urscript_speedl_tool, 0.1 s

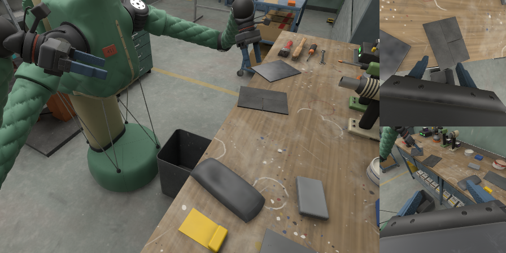R -218 281 499, 87 45 22, 35 -23 -91, 110. L 272 447 856, 29 84 -45, -73 -11 -67, 68. Camera 1432, 1 69 72, 100 -1 0

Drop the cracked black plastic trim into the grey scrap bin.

speedl(in_tool([0.002, 0.001, 0.006, 0.00, 0.00, 0.00]), a=5) # right
rq_move(0) # right
speedl(in_tool([0.155, 0.046, 0.151, 0.33, -0.40, -0.15]), a=5) # left
rq_move(109) # left
